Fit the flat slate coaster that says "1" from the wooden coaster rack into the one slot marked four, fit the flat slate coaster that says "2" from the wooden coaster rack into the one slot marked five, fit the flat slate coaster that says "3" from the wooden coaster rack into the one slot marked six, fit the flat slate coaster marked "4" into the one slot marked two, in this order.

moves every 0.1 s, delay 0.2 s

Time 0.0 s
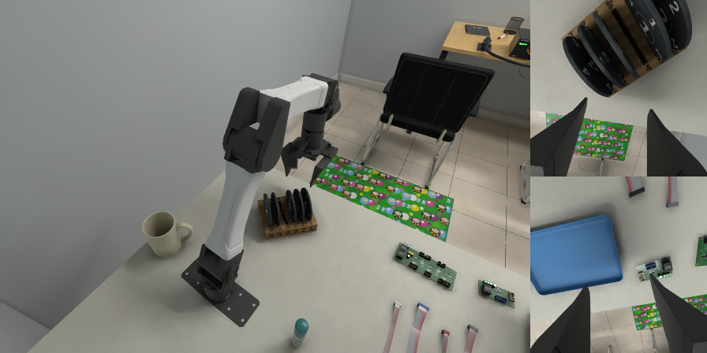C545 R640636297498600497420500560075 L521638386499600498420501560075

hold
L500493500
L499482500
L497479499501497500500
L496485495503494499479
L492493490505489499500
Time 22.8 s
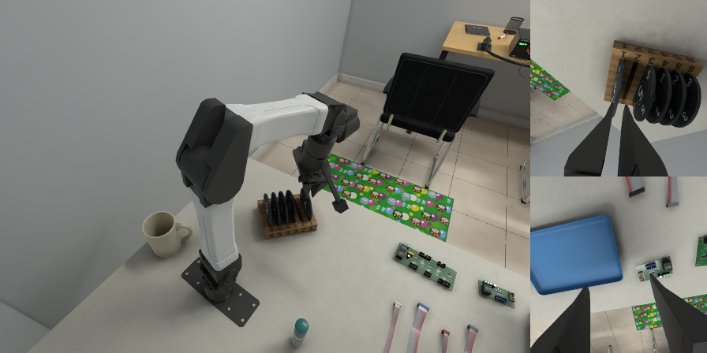C545 R640636297498600497420500560075 L527633368496595532401502483013

L501504503500500500500
L499510505499500500500
L498520506499500500500
L496527507
L496525506
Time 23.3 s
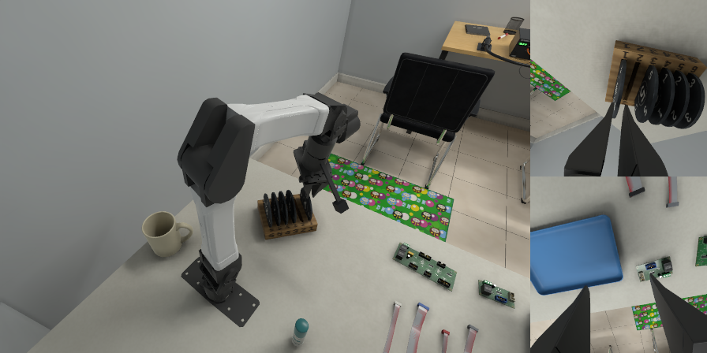C545 R640636297498600497420500560075 L527635369497595531401502483013

L497517505
L499509503
hold
L499503499
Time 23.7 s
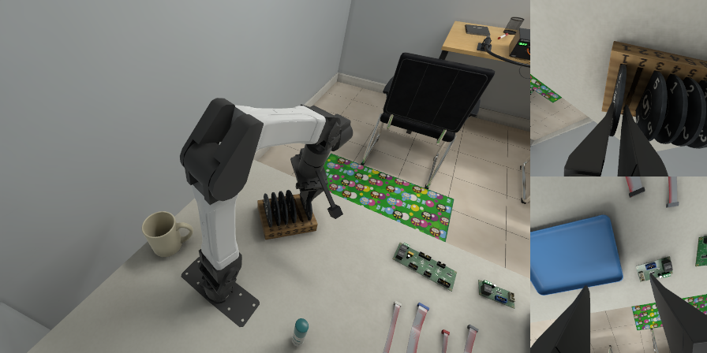C545 R640636297498600497420500560075 L526643371496595531401502483013

L499502499499500500487
hold
hold
hold
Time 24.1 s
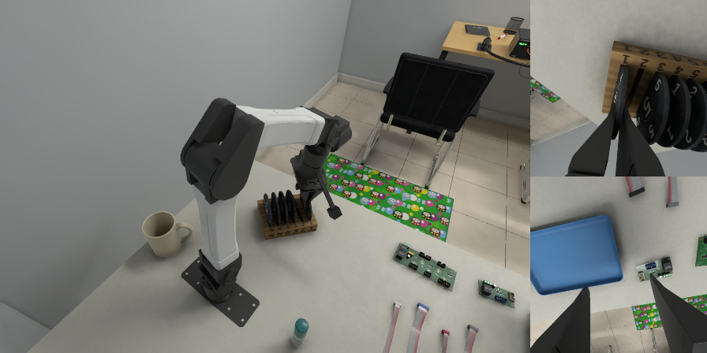C545 R640636297498600497420500560075 L526643371497595531402502483005

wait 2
L501491500501500500500
L503480500502500499500
L502471501
L500469501
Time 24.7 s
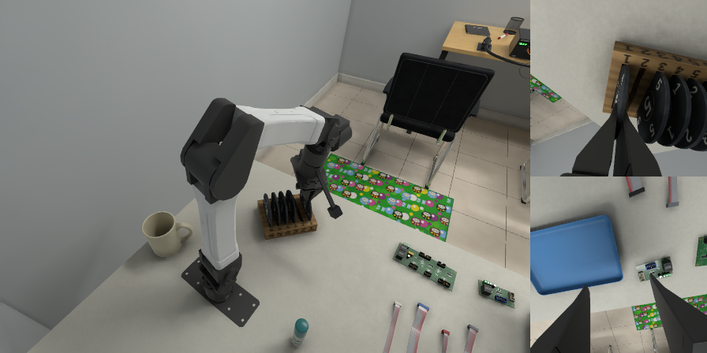C545 R640636297498600497420500560075 L526642371497595531402502483004

L495475500501500499500
L489485499
L487494499
L488500500
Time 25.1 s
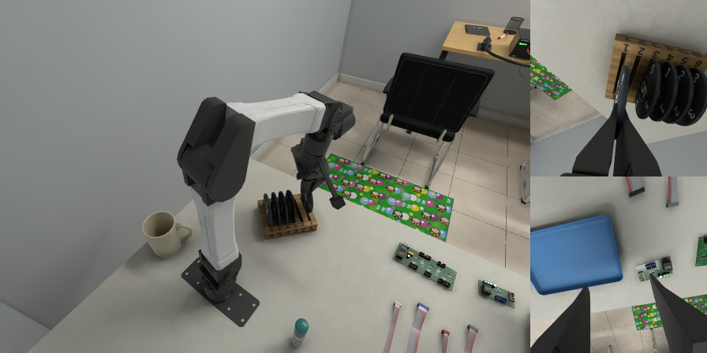C545 R640636297498600497420500560075 L525633371497595532402503483004

L492504500
L496505501
L499503501
hold
